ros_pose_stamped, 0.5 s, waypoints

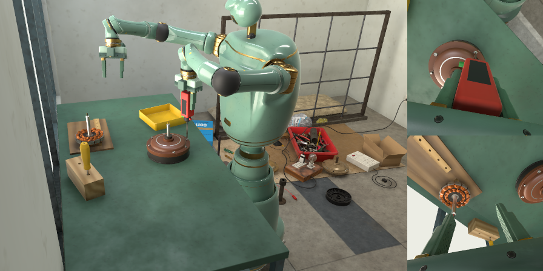R 606 -237 277, 15 32 -94, -89 45 1, 63. L 369 45 216, 2 0 -100, -40 92 -1, 42. Base. Camera 931 1362 842, -39 -79 -47, -91 42 4
right_pose: {position: {x: 0.6056, y: -0.2371, z: 0.2769}, orientation: {x: -0.515, y: 0.838, z: 0.100, w: 0.148}}
right_gripper: {position: 0.0632}
left_pose: {position: {x: 0.3693, y: 0.0453, z: 0.2159}, orientation: {x: -0.206, y: 0.979, z: -0.001, w: 0.008}}
left_gripper: {position: 0.0419}
base: {forward: 0.0000, left: 0.0000, turn_left: 0.000}

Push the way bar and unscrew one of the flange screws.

right_pose: {position: {x: 0.6061, y: -0.2371, z: 0.2766}, orientation: {x: -0.515, y: 0.838, z: 0.100, w: 0.148}}
left_pose: {position: {x: 0.3695, y: 0.0427, z: 0.2225}, orientation: {x: -0.206, y: 0.978, z: -0.001, w: 0.006}}
left_gripper: {position: 0.0316}
